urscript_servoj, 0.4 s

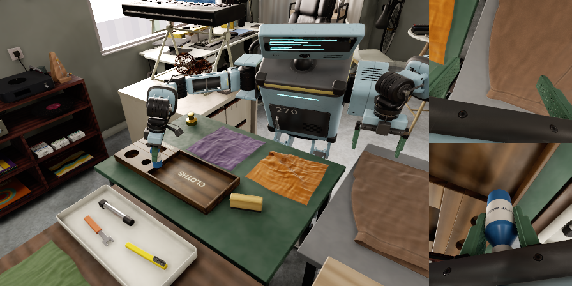R joints 121 57 -79 85 -104 100 -90, 584 -442 106, 9 -19 -98, 90 44 0, 36. L joints 9 125 41 122 123 -83 50, 401 296 207, 0 0 -100, 0 100 0, 110. Torso joints 324. Base. Camera 1280 194 755, -73 -39 -55, -44 90 -6
servoj([2.1149, 0.9993, -1.3775, 1.4874, -1.8174, 1.7443, -1.5748]) # right
rq_move(172) # right
servoj([0.1490, 2.1823, 0.7158, 2.1316, 2.1482, -1.4462, 0.8643]) # left
rq_move(0) # left
set_torso([0.324])
set_base([0.000, 0.000, 0.0000])

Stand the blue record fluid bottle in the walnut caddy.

servoj([2.1003, 1.1114, -1.3592, 1.4231, -1.8305, 1.7424, -1.5810]) # right
rq_move(195) # right
servoj([0.1483, 2.1822, 0.7152, 2.1306, 2.1474, -1.4464, 0.8633]) # left
set_base([0.000, 0.000, -0.0001])
